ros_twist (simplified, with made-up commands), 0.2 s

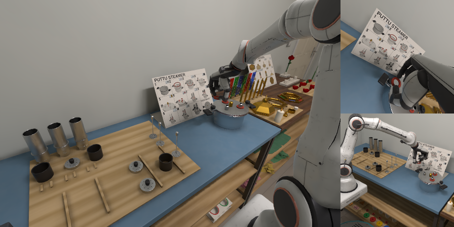R 590 -345 197, -2 -9 -100, 98 -21 0, 14, tips 24 41 155, 24 92 157, 9 62 97, -14 58 87, -31 57 78. Base. Camera 79 341 571, 70 -51 -50, -58 -82 2

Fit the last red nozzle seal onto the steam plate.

twist: {linear: {x: -0.039, y: -0.200, z: -0.042}, angular: {x: 0.02, y: 0.00, z: 0.09}}
gripper: {position: 0.012}
thumb: {thumb_x: 0.000, thumb_y: 0.000, thumb_z: 0.000}
index: {index_x: 0.000, index_y: 0.000, index_z: 0.000}
middle: {middle_x: 0.000, middle_y: 0.000, middle_z: 0.000}
ring: {ring_x: 0.000, ring_y: 0.000, ring_z: 0.000}
little: {little_x: 0.000, little_y: 0.000, little_z: 0.000}
cmd_vel: {linear: {x: 0.000, y: 0.000}, angular: {z: 0.00}}
